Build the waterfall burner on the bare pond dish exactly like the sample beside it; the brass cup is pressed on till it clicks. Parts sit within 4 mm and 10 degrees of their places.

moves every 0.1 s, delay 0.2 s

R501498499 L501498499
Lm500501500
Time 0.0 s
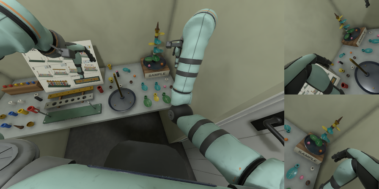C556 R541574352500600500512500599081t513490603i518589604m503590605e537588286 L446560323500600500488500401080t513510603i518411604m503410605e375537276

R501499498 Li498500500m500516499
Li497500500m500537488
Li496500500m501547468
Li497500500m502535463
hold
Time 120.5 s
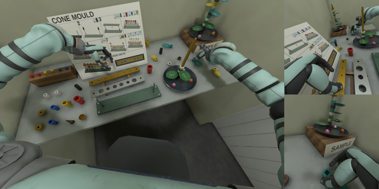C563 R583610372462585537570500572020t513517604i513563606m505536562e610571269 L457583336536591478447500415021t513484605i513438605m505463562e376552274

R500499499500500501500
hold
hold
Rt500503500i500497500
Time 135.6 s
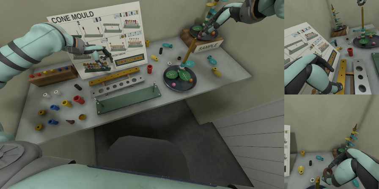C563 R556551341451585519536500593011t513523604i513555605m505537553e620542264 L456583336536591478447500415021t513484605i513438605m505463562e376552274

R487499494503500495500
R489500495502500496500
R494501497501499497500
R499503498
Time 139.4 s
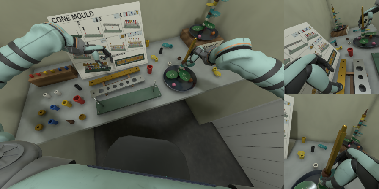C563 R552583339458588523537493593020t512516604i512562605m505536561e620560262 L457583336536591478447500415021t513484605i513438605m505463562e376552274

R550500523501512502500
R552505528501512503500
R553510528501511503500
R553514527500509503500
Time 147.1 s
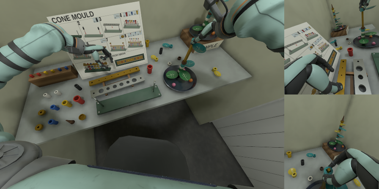C563 R550559339460586533565501576010t513523604i513553605m506538553e615544272 L457583336536591478447500415021t513484605i513438605m505463562e376552274

R500537499
R500534498
R500526499
R500516499
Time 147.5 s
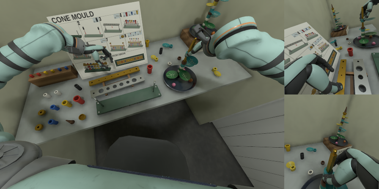C563 R550577339460586533565501576010t513523604i513554605m506538553e615555270 L456583336536591478447500415021t513484605i513438605m505463562e376552274

R500507499
hold
hold
Rt500508498i501492498
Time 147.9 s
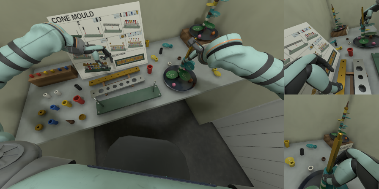C563 R550581339460586533565501576010t513523604i513554605m506538553e615558269 L456583336536591478447500415021t513484605i513438605m505463562e376552274

Rt500503499i500497499
Rt500499500i500501500
Rt500499500i500501500
Rt500498500i500502500
Rt500498500i500502500
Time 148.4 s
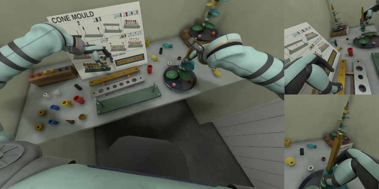C563 R550581339460586533565501576012t512522604i513555605m506538553e615558269 L457583336536591478447500415021t513484605i513438605m505463562e376552274

Rt500494500i500506500m500500501
Rt500496500m500499505
Rm500500505
Ri500502500m500500505
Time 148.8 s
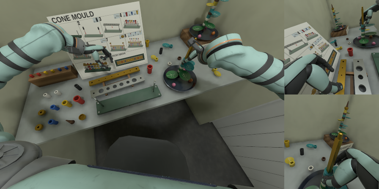C563 R550581339460586533565501576019t512518604i513560605m506537555e615558269 L457583336536591478447500415021t513484605i513438605m505463562e376552274

R502497498m500500505 L502498499
R508491495500497499500 L510499503501499500500
R515485493499493499500 L521500508502498500500
R522484493498486499500 L534500513502498500500
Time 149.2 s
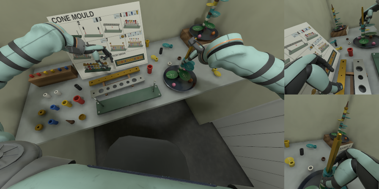C563 R552580339460586532563500578020t512517604i512562605m506537561e617557267 L458583337536591478448500415021t513484605i513438605m505463562e377553276

R526486494499479499500 L545502516502498500500
R527490495500476498500 L551504518503497500500
R527494494500474497500 L554505519503497500500
R526498492501474497500 L555507518503497499500
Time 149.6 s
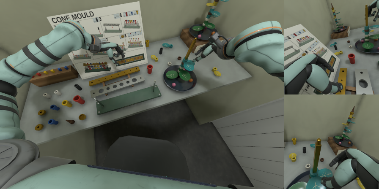C563 R562575336456588518539501592020t512517604i513562605m506537562e625551255 L476585344537591482451503413021t513484605i513438605m505463562e389559289

R527502489502474498500 L555508517503496499500
R530506485502473498500 L554509516502495500500
R534509480502474498500e507505475 L554510516501495500500
R536514476501478498500 L554512517500494500500
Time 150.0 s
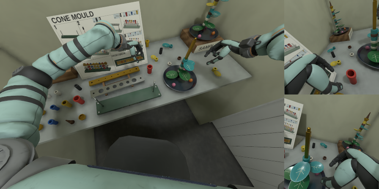C563 R572576332455589504505498600020t512517604i513562605m506537562e629549245 L497588351538591485454505411020t513484605i513438605m505463562e404563299

R534517475499482498500 L553514517499492500500
R527514479498486498500 L549515516498491499500
R517510485498490498500 L544515514498492499500
R507505492498495499500 L533514510499493499500
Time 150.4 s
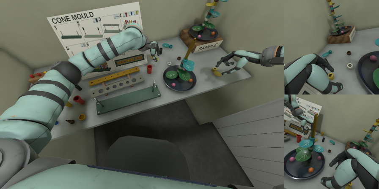C563 R587582322458590491475497597020t512517604i513562605m506537562e632550234 L521595359538591487463502407020t513484605i513438605m505463562e427566307

R501501496 L521511506499495499500
L509506502
L502501500501499500500
hold
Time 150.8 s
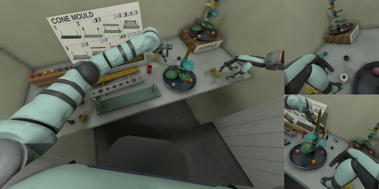C563 R590585319459590487468499595020t512517604i513562605m506537562e632551231 L534601363540591487470499405020t513484605i513438605m505463562e445567308

hold
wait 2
R499498499 L498498499
L497498499
hold
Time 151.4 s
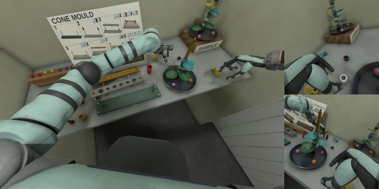C563 R590585319459590487468500595020t512517604i513562605m506537562e632551232 L535601364540591488471500404020t513484605i513438605m505463562e446568307

hold
hold
L504505500
L509512501
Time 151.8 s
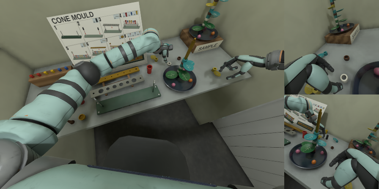C563 R590585319459590487468500595020t512517604i513562605m506537562e632551232 L534601364540591488471500404020t513484605i513438605m505463562e446568308

L511516501
L511517501
L507515500
L502512499
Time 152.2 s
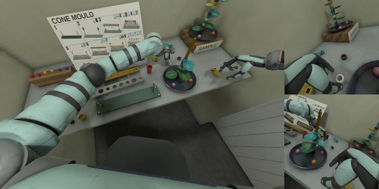C563 R590585319459590487468500595020t512517604i513562605m506537562e632551232 L539608365540591487471499404020t513484605i513438605m505463562e452570306

L500506499500499499500
hold
hold
hold
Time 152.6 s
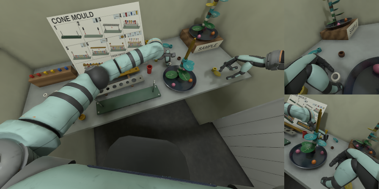C563 R590585319459590487468500595020t512517604i513562605m506537562e632551232 L540612365541591488472500404020t513484605i513438605m505463562e454571305

Lt500494500i500505500
hold
Lt500494500i500505500
Lt500494500i500505500
Li500505500
Lt500498499i500502499
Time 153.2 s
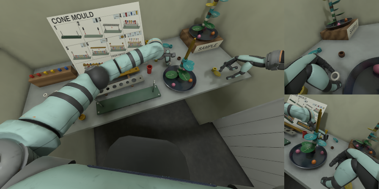C563 R590585319459590487468500595020t512517604i513562605m506537562e632551232 L540612365541591488472500404012t513478605i513442605m505463562e454571305

Lt501494498i501506498m500500498
Lt501490497i501509497m500500497
hold
Li501509498m500500497
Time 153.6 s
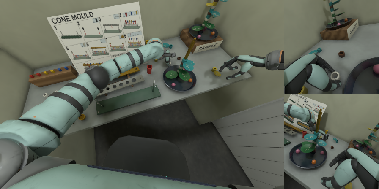C563 R590585319459590487468500595020t512517604i513562605m506537562e632551232 L540612365541591488472500404010t513477605i513444605m505463561e454571305

L498493498
L498484497m500500497
L498472495501500500500
L499461492
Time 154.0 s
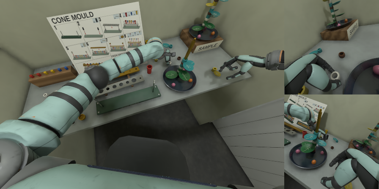C563 R590585319459590487468500595020t512517604i513562605m506537562e632551232 L540609365541591488472500404010t513476604i513444605m506463558e453570306

L499452490501501501500m500500498
L500447488501501502500
L500445486501501502500
L499444485501501503500m500500498e500468507
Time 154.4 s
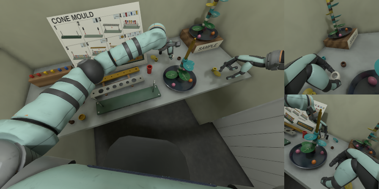C563 R590585319459590487468500595020t512517604i513562605m506537562e632551232 L540590361539591490471501404010t513476604i513444605m506463555e450563309

L499444484501501503500
L500444482500501503500
L503448480499501501500
L508455478498500498500
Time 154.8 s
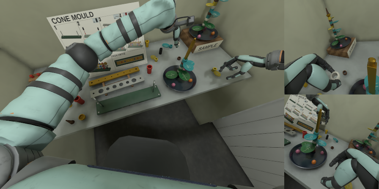C563 R590585319459590487468500595020t512517604i513562605m506537562e632551232 L540569355536593491470502405010t513476604i513444605m506463554e449552311

L511466479497499496500
L512479481498499496500
L509489486
hold
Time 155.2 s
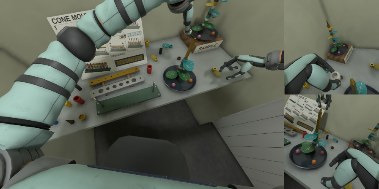C563 R590585319459590487468500595020t512517604i513562605m506537562e632551232 L545552346540591488471500404010t513476604i513444605m506463553e453541311

hold
hold
L502500494499500499500
L505501489
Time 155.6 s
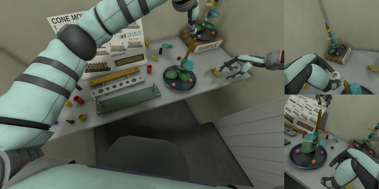C563 R590585319459590487468500595020t512517604i513562605m506537562e632551232 L546551344540591488471500404010t513476604i513444605m506463553e454540311

L506502488
L504502490
L502502494
L500502498
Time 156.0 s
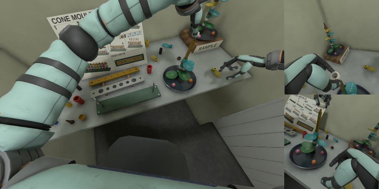C563 R590585319459590487468500595020t512517604i513562605m506537562e632551232 L548552340541590487471500404010t513476604i513444605m506463553e455541311

L499504499
L498507499
L498508499
L499507499
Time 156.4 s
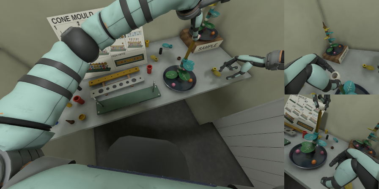C563 R590585319459590487468500595020t512517604i513562605m506537562e632551232 L549555340541590487471500404010t513476604i513444605m506463553e455542311

L499503499
hold
hold
L499507499
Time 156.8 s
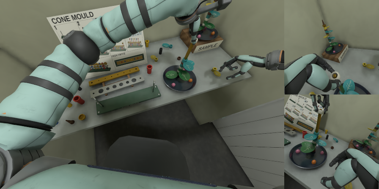C563 R590585319459590487468500595020t512517604i513562605m506537562e632551232 L549557340541590487471500404010t513476604i513444605m506463553e454544311

L499516499
L499524499
L499529499
L499530499
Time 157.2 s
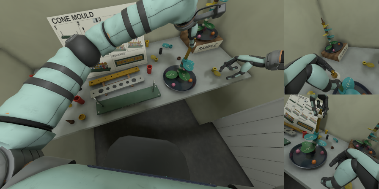C563 R590585319459590487468500595020t512517604i513562605m506537562e632551232 L549564340541590487471500404010t513476604i513444605m506463553e454548311

L498528499
L499521499
L499513498
L499505498500499500500
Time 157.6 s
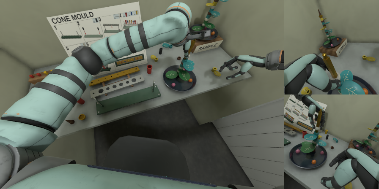C563 R590585319459590487468500595020t512517604i513562605m506537562e632551232 L549577340541590487471500404010t513476604i513444605m506463553e452556310

L499500499
hold
hold
Lt500495499i501505499
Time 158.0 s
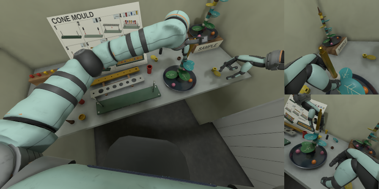C563 R590585319459590487468500595020t512517604i513562605m506537562e632551232 L549578340541590488472500404010t513476604i513444605m506463553e452557310

Lt500501500i500501500
Li500499500
Lt500501500i500498500
Lt500502500i500498500
Lt500503500i500497500
Lt500506500i500495500m500500503
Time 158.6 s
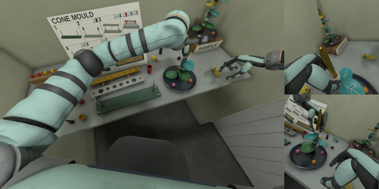C563 R590585319459590487468500595020t512517604i513562605m506537562e632551232 L549578340541590488472500404013t512478605i513442605m506463553e452557310

Li500497500m500500505
Li500498500m500501506
Lm500500505
R496495503500501500500 L496493500m500500504
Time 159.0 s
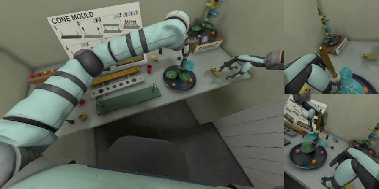C563 R590585319459590487468500595020t512517604i513562605m506537562e632551232 L549578340541590488472500404020t512484605i513438605m506464558e452557310

R491490510500504500500 L490483501
R484483520500507499500 L481472501
R475477529499509499500 L472463500500499500500
R469474535500511498500 L464458499500497500500
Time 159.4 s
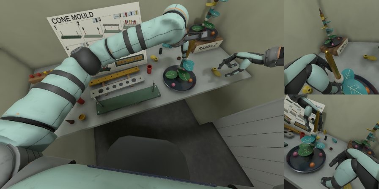C563 R587581324459590489474500597020t512517604i513562605m506537562e631551237 L545572340541590488472500404021t512484605i513438605m506464562e449554311

R465473537501512496500 L458457497500497500500
R462473538501514495500 L453459494500497500500
R459474538501516495500 L451461492500497500500
R456478537501518494500 L450463492499497500500
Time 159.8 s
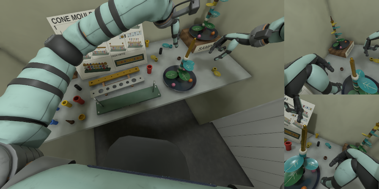C563 R573571341462592495492502600020t512517604i513562605m506537562e625548256 L528554339542590490476501403021t512484605i513438605m506464562e435544312

R454483536500520493500 L449466491499497501500
R452490533500522493500 L448467490499497501500
R451499529501524494500 L447467490499497500500
R452510523501524496500 L449468490499496500500
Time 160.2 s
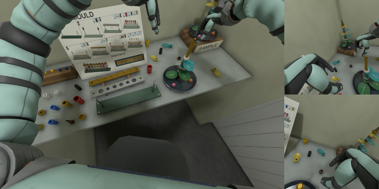C563 R554564357470595503521503598020t512517604i513562605m506537562e609542278 L506540336542590492481500402021t512484605i513438605m506464562e416534307

R454522516502523499500 L452470490500496501500
R460534510504522502500 L460475492500497501500
R466544504505519505500 L470480493499498501500
R472549500506515507500 L482487496499498501500e491497493
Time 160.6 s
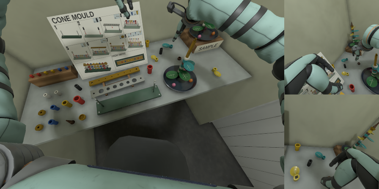C563 R535574366475596515553501585020t512517604i513562605m506537562e590543291 L486528333543590495487501401021t512484605i513438605m506464562e401526298

R479550499507512507500 L494494498
R486543499505508505500
R491531499503505503500
R495518499
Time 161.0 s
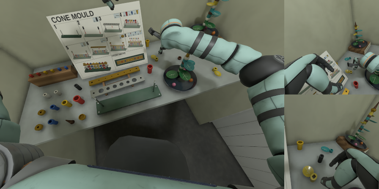C563 R525592367471592526567500574020t512517604i513562605m506537562e583553292 L481524332542590495488500401021t512484605i513438605m506464562e398525295

R499507499501501500500
L500498498
hold
hold
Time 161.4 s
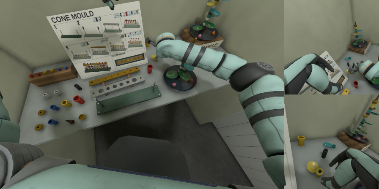C563 R523600367470591529570500572020t512517604i513562605m506537562e580559292 L481524332542591495488500401021t512484605i513438605m506464562e398525296

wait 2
L502499499
R501498499
hold
L501498498
